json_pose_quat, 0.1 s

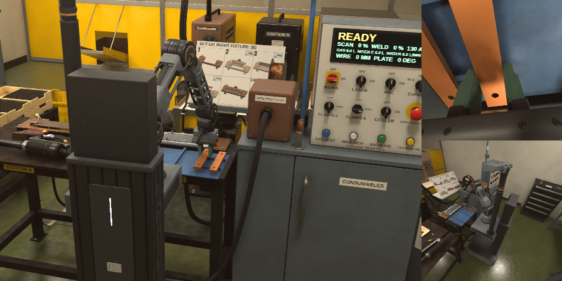R 481 -127 35, 1 0 -100, 2 100 0, 30. Base. Camera -1409 -529 870, 91 18 -37, 21 -98 2
{"arm": {"position": [0.481, -0.127, 0.035], "rotation": [0.003, 0.012, 1.000, 0.000], "gripper": 0.030}, "base": [0.000, 0.000, 0.000]}

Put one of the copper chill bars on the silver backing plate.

{"arm": {"position": [0.485, -0.125, 0.068], "rotation": [0.003, 0.034, 0.999, 0.000], "gripper": 0.012}}
